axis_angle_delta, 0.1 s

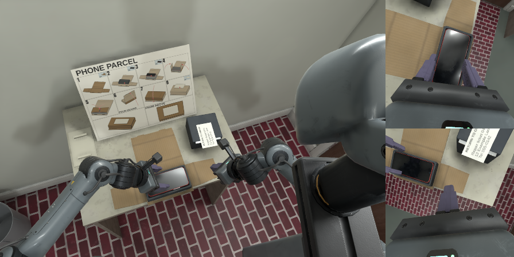R 398 5 920, 29 35 -89, 73 -68 -3, 0. L 373 192 869, 21 -50 -84, -90 -43 3, 60. Base. Camera 94 154 1826, 45 -7 -89, 0 -100 8

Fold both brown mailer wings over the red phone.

right position: 1.6 -1.3 -1.8; rotation: -0.45 0.57 -0.69 10.2
left position: -0.9 3.5 0.1; rotation: 0.19 0.33 0.92 15.7; gripper: 2.0
base: 0.0 0.0 0.0
